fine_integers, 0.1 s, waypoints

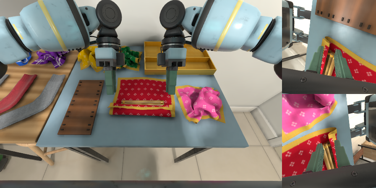R 480 -95 58, -67 0 -74, -74 0 67, 24. L 479 96 60, -67 -1 -74, 74 0 -67, 24. Base. Head 0 54. Camera 245 0 364, 58 0 -81, 0 -100 0
48010,-9531,5834,17898,-17950,-6916,2437,47895,9605,6012,-17937,-17978,7037,2444,0,0,0,17,9498

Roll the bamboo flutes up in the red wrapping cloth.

47010,-9333,6634,18699,-18758,-5897,2437,46896,9103,7012,-18811,-18833,5940,2444,1,-48,-3,-55,9492
